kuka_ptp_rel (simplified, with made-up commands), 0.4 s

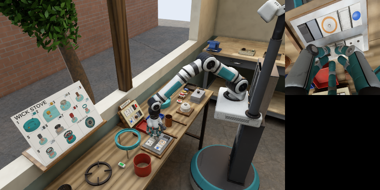R joints -43 46 82 1 52 36, 522 428 79, 0 1 -100, 99 11 0, 27, tips 0 -22 148, 21 -6 148, 12 17 148, -13 17 148, -17 -5 147. Torso joints 663. Base. Camera 156 1370 1056, 36 -76 -54, -92 -39 -5

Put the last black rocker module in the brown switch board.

PTP_REL {A1 3.70, A2 -12.03, A3 13.31, A4 0.51, A5 -2.20, A6 -3.66}
GRIP(50.1)
SET_thumb({thumb_x 0.0, thumb_y -8.1, thumb_z -1.2})
SET_index({index_x 8.5, index_y -3.4, index_z -1.4})
SET_middle({middle_x 5.2, middle_y 7.5, middle_z -1.4})
SET_ring({ring_x -3.8, ring_y 7.3, ring_z -1.4})
SET_little({little_x -12.3, little_y -4.3, little_z -0.2})
